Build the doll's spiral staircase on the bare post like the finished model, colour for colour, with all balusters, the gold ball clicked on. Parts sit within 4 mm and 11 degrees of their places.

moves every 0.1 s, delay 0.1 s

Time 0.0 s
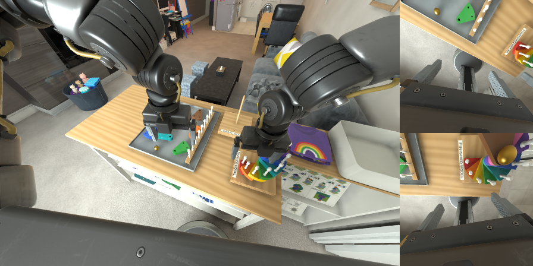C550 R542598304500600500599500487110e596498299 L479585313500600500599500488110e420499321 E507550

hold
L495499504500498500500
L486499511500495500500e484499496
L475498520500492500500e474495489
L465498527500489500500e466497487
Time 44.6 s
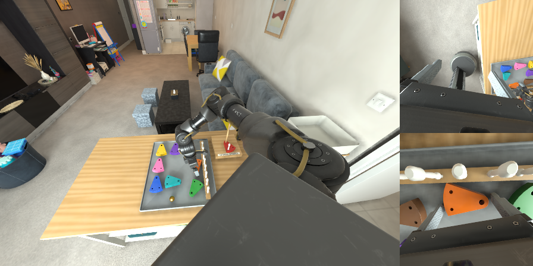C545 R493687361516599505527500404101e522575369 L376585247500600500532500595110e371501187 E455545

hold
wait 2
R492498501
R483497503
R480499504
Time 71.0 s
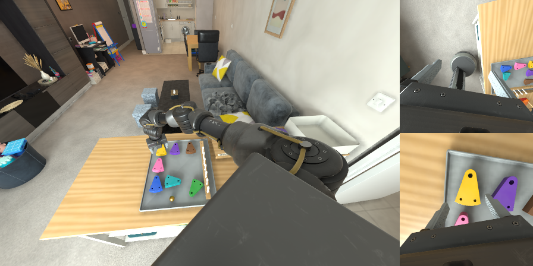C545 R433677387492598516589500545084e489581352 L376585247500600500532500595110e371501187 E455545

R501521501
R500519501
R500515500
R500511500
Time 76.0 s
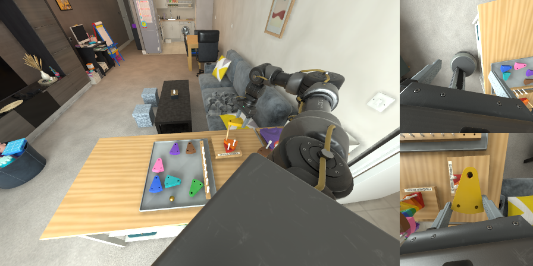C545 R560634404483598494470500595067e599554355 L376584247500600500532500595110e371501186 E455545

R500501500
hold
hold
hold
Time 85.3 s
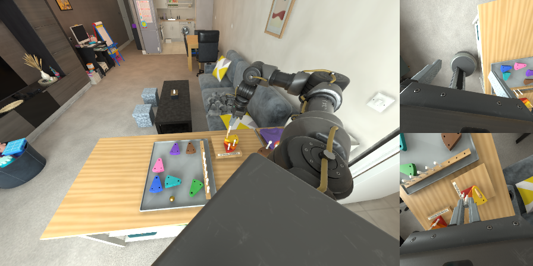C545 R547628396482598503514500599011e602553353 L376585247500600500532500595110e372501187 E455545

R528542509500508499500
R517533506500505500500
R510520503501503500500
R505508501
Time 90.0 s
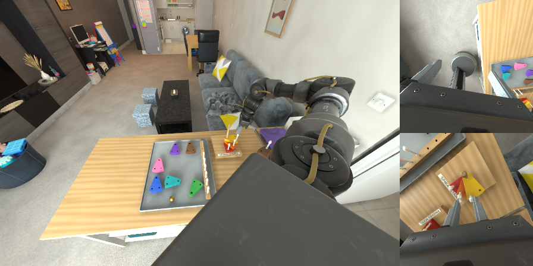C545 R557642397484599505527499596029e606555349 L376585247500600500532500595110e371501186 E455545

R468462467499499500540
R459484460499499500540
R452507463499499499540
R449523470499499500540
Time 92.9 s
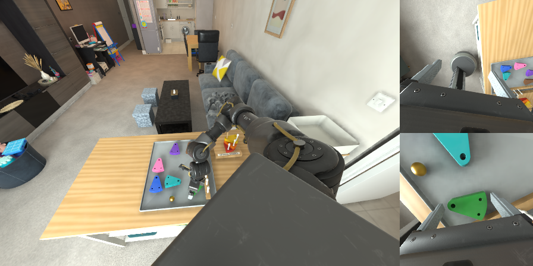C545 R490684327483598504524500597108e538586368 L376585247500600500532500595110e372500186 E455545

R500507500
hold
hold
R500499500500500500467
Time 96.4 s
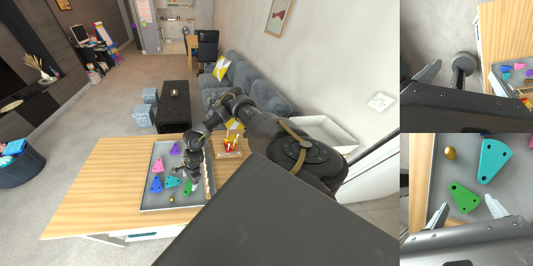C545 R485676331486599490440500580084e537576371 L376585247500600500532500595110e372500187 E455545

R505500504500464500500e493492501
R505500504500464500500
R505500503500467500500
R504500502500474500500
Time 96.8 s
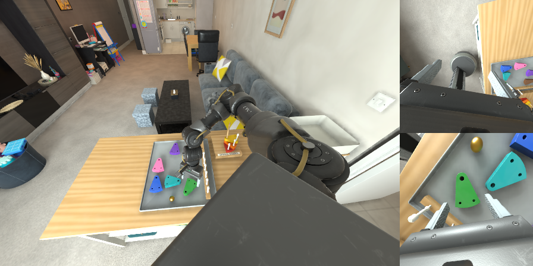C545 R488676332493599484409500541084e535573371 L376584247500600500532500595110e372500186 E455545

R503501502500482500500
R502500501500490500500
hold
hold
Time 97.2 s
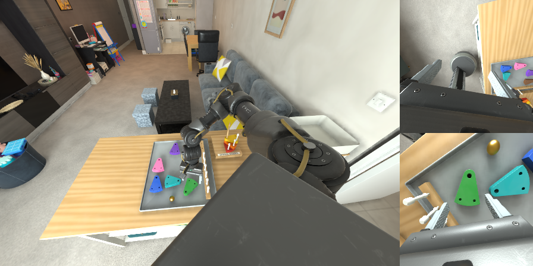C545 R489676333497598483402500520084e534572372 L376584247500600500532500595110e372500187 E455545

hold
hold
R500509499
R500518499
R501522499
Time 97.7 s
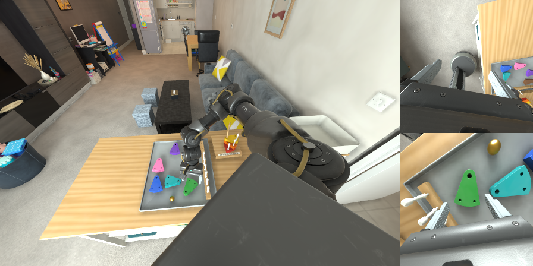C545 R489678333497598483402500520084e533573372 L376584247500600500532500595110e372500187 E455545

R500518500
R500515500
R500511500
R501506499
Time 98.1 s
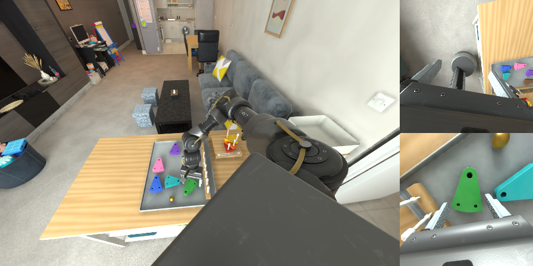C545 R489686333497598483402500520084e532579370 L376584247500600500532500595110e372500186 E455545

hold
R500500500
R500500500500500500467
hold
hold
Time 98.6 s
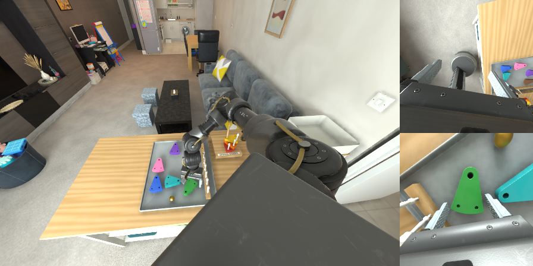C545 R489687332497599483402500520084e532580370 L376584247500600500532500595110e372500187 E455545

hold
hold
hold
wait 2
R500485500e499488503
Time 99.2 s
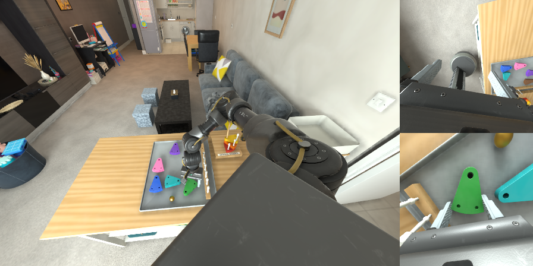C545 R489687332497599483402500520067e532580370 L376584247500600500532500595110e372500186 E455545

R501470502e503477506
R505455513500501500500e515465509
R511449524500503499500
R515446534500504499500
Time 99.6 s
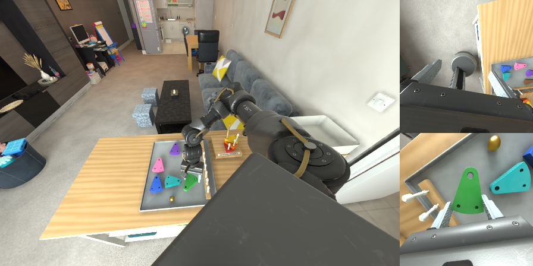C545 R490674336496599484402500521067e535572372 L376585247500600500532500595110e372500187 E455545

R520449541500505500500
R527457547500506500500
R532465549500506500500
R539468546500507500500e550479491 Le500500499
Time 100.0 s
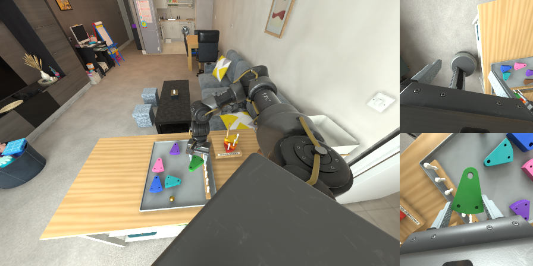C545 R499654353495599484404500528067e552557373 L376585247500600500532500595110e372500186 E455545

R544468541500508499500
R548468537500508499500
R549467536500507500500
R548467539500508500500
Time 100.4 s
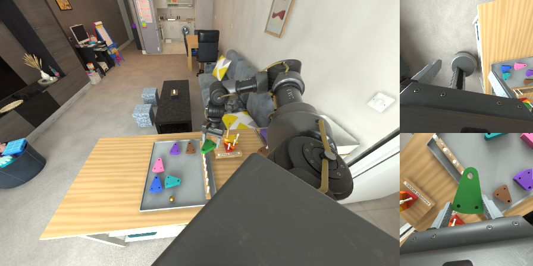C545 R517641370493599484408500538067e573549368 L376584247500600500532500595110e372500186 E455545

R546468541500508499500
R543471544500508499500
R543474547500508499500e512491493
R543483549500508499500e502488498
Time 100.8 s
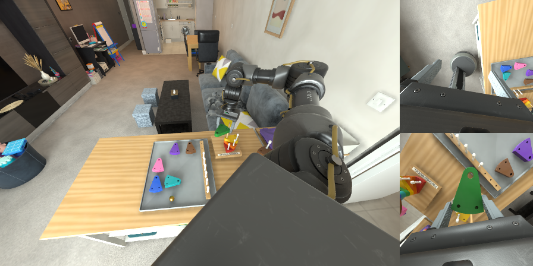C545 R536628387491598484413500549067e587548362 L376584247500600500532500595110e371500186 E455545

R543492550501508499500e492488503
R540503546501507499500
R534508540501506499500
R524510528501504499500
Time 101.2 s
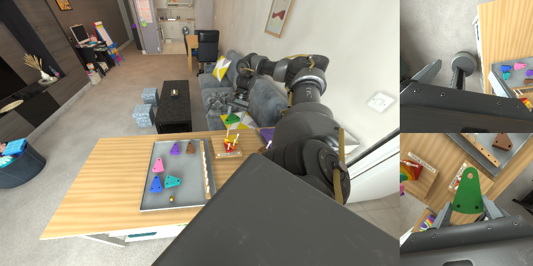C545 R553626406489598485418500558067e586544362 L376584247500600500532500595110e372500186 E455545

R514506518501502499500
R506503509
R501500503501501499500
R500500500
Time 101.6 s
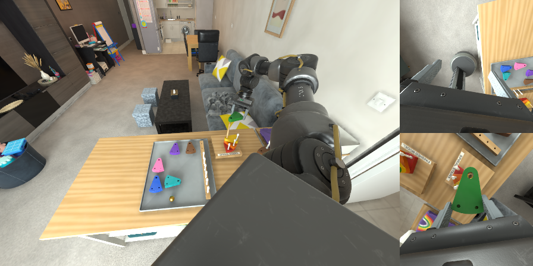C545 R558628412489598486420500560067e581544365 L376584247500600500532500595110e372500186 E455545

hold
hold
hold
hold
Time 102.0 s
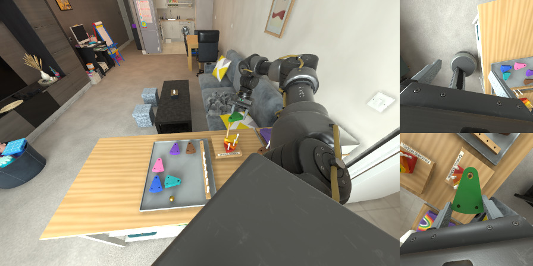C545 R558628412490599487420500561067e581545365 L376584247500600500532500595110e372500186 E455545

hold
hold
R500503499
R501508499499501501500
R501510499
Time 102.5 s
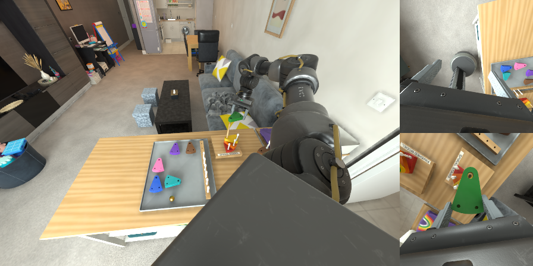C545 R558629412490599487420500561067e581545365 L376584247500600500532500595110e372500187 E455545

R500510500
R499509500
R500508499
R500504499
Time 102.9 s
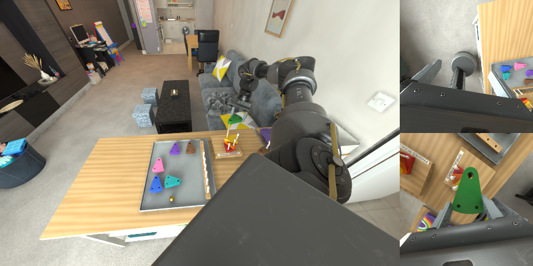C545 R558633412489598486421500561067e581546365 L376584247500600500532500595110e372500186 E455545

hold
hold
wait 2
R500506500
R500513500
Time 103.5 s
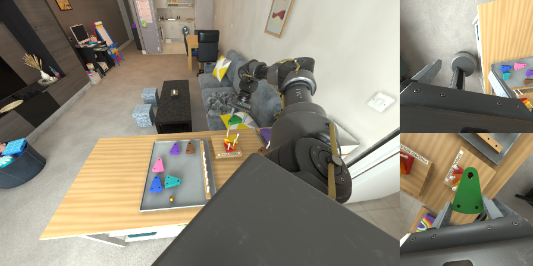C545 R558634412489598486421500561067e581547365 L376584247500600500532500595110e372500186 E455545

R500517500
R500517500
R500516500
R500516500
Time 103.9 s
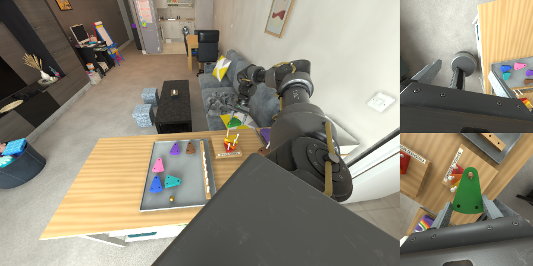C545 R558640412489598486421500561067e580550366 L376584247500600500532500595110e372500186 E455545

R500516500
R500516500
R500516500
R500516500
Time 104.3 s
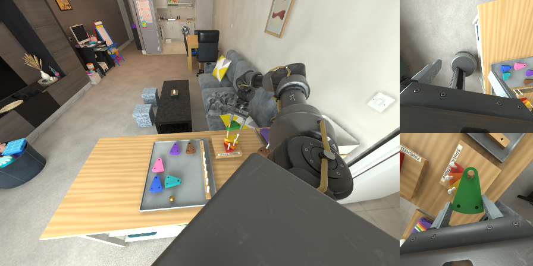C545 R558647412489598486421500561067e579553367 L376584247500600500532500595110e372500186 E455545

R501517500e497513501
R501517500
R500517500
R500516500
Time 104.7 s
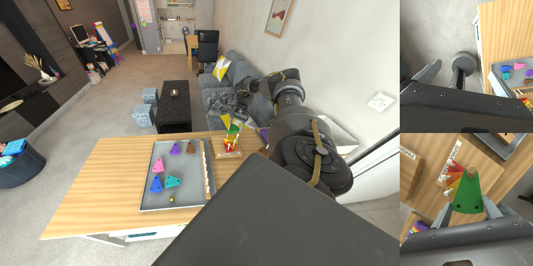C545 R558654412489598486421500561067e577557367 L376585247500600500532500595110e372500187 E455545

R500516500
R500516500
R500514500
R500513500
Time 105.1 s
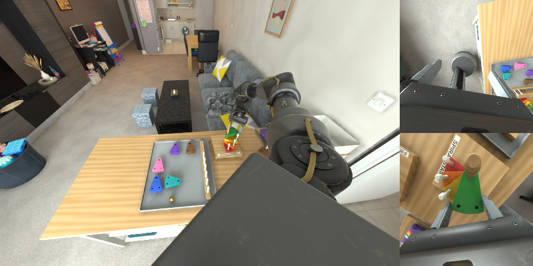C545 R558661412489598486421500561067e575561368 L376585247500600500532500595110e372500186 E455545

R500510500
R500506500
hold
R500500500500500500515
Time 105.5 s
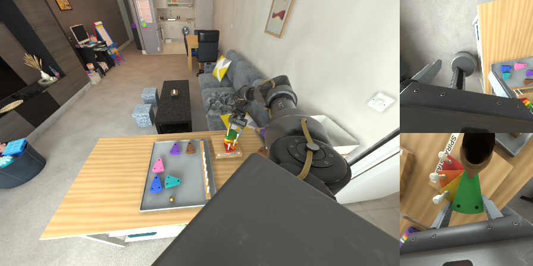C545 R558665412489598486421500561067e573564368 L376585247500600500532500595110e372500186 E455545

hold
hold
hold
hold
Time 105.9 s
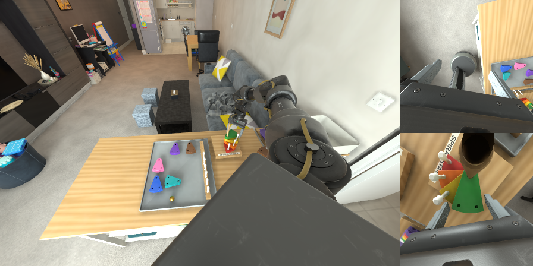C545 R558665412489598486421500561082e573564368 L376585247500600500532500595110e372500186 E455545

hold
R500486499
R500472499
R495460496
R488459490500500500460
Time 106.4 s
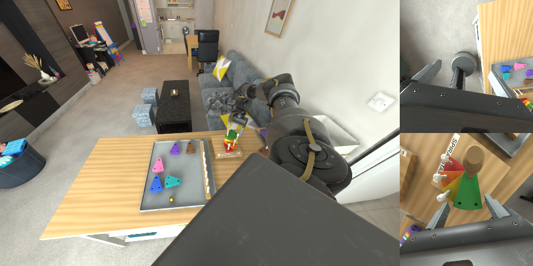C545 R558660412489598486421500561082e576561367 L376585247500600500532500595110e372500186 E455545

R472466479500501500460
R458478468500502499460
R450489462
R448497461499502500500
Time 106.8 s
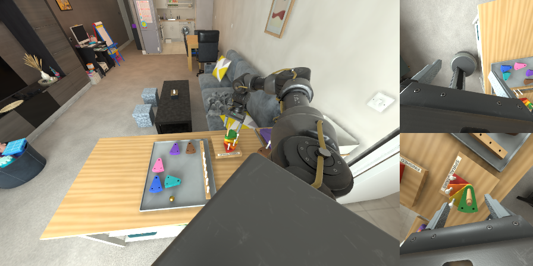C545 R547647404489599487422500562082e583554365 L376585247500600500532500595110e371500187 E455545

R446506460499502501500e490499505
R447513461500502501500
R449521462500502500460
R454527464499502500500
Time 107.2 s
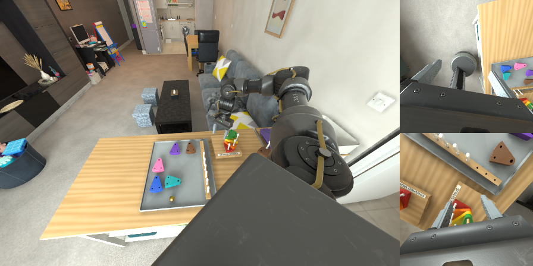C545 R526648388489599487423500564058e580554366 L376585247500600500532500595110e372500187 E455545

R460529469
R467526475500501501500
R477519482500501501500
R486512489
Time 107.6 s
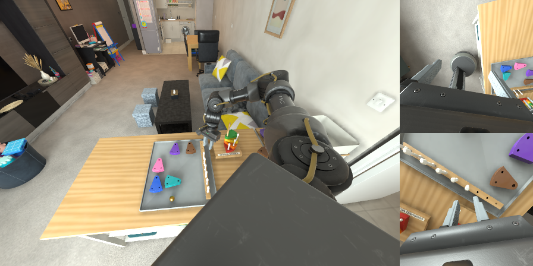C545 R510659376489599487425500566032e568559370 L376585247500600500532500595110e372500186 E455545

R493505495
hold
hold
hold
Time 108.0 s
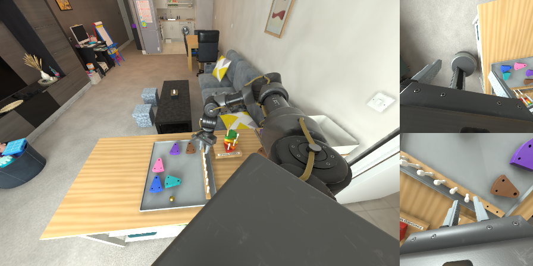C545 R506662373488598487425500566032e565562371 L376585247500600500532500595110e372500187 E455545

hold
R500507500e496500501
R500515499
R499518499
R500516500
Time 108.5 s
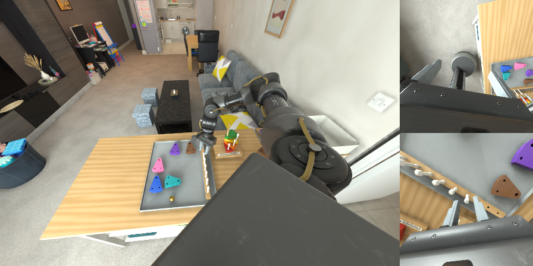C545 R505665373488598487425500566032e563562371 L376585247500600500532500595110e372500187 E455545

R500513500
R500509500
R500505500
hold
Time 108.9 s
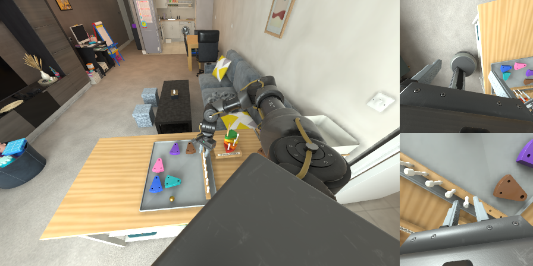C545 R505670373489598487425500566032e562565371 L376585247500600500532500595110e372500186 E455545

hold
R500500500500500500468
hold
hold
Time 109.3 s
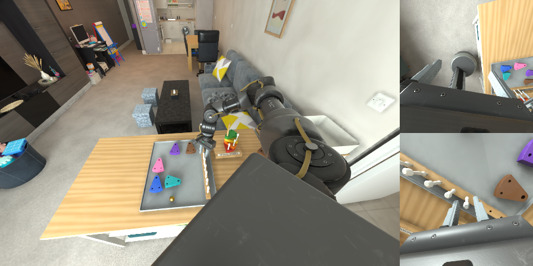C545 R505671373489598487425500566028e562565371 L376585247500600500532500595110e372500187 E455545

hold
hold
hold
R500485500
R503470501500501500500
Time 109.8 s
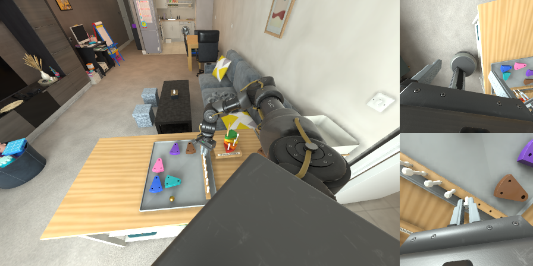C545 R505671373489598487425500566011e562566371 L376585247500600500532500595110e372500187 E455545

R515458507500504500500
R530455514500507499500
R540453519500510500500
R544454521500511500500
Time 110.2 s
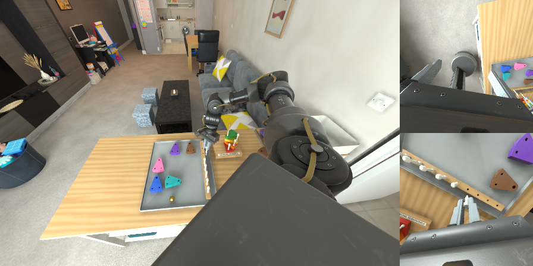C545 R511656376488599488429500570011e572558369 L376585247500600500532500595110e372500187 E455545

R547456523500512500500
R549460524499512499500
R553466526499513499500
R555474528500514499500
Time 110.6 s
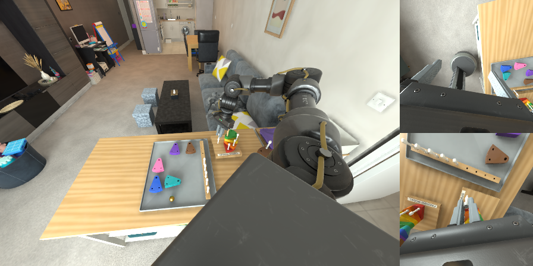C545 R530638385486598490441499581011e589553361 L376585247500600500532500595110e371500186 E455545

R554492533500515499500
R549509538500514500500
R540521539500512500500
R529525535500510499500
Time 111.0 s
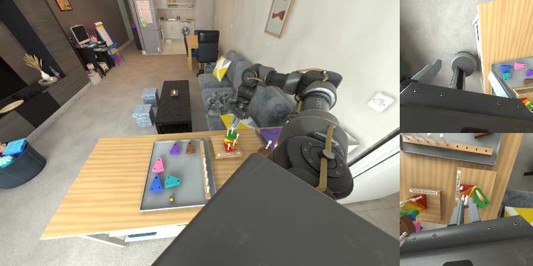C545 R551633398484598492458500591011e597553356 L376585247500600500532500595110e371500187 E455545

R518520526501507499500
R510513516501504499500
R505506507
hold
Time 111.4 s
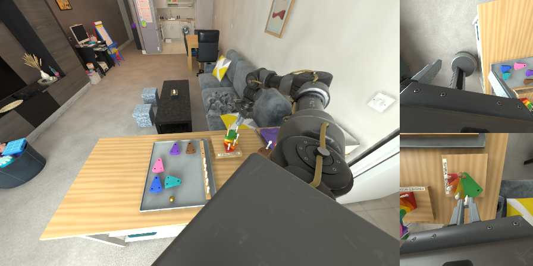C545 R560641408483598494468500595011e594555358 L376585247500600500532500595110e372500186 E455545

hold
hold
hold
hold
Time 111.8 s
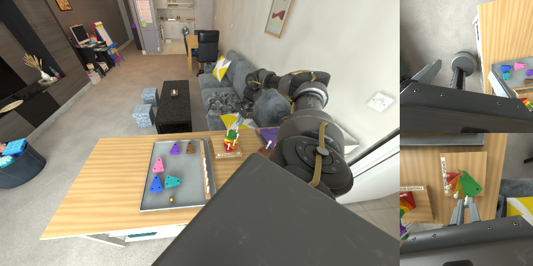C545 R561641409484599494468500595011e593555359 L376585247500600500532500595110e371500187 E455545

hold
R500501500
R500503500
R500505500
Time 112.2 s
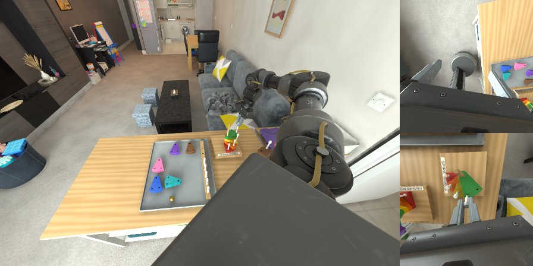C545 R561642409484599494468500595011e593555359 L376585247500600500532500595110e372500187 E455545

R499506500
R499506500
R500505500
R500505500
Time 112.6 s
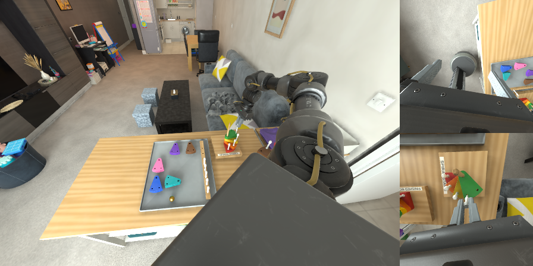C545 R560644409484599494468500595011e592556359 L376585247500600500532500595110e372500186 E455545

R500505499
R500506499
R500506500
R500505500
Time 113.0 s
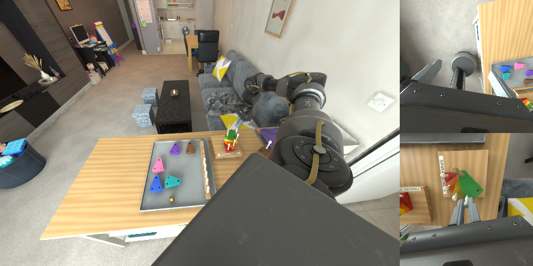C545 R560646409484599494468500595011e592556360 L376585247500600500532500595110e372500187 E455545

R500505500
R500505499
R500506500
R499506500
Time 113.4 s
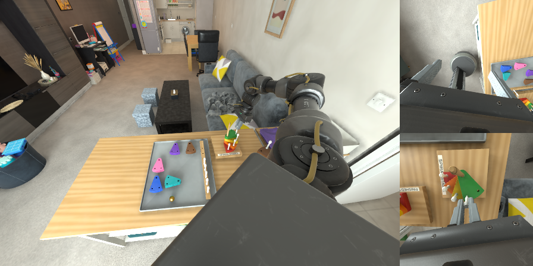C545 R560649409484599494468500595011e592557360 L376585247500600500532500595110e372500187 E455545

R500505500
R500505500
R500505500
R500506499
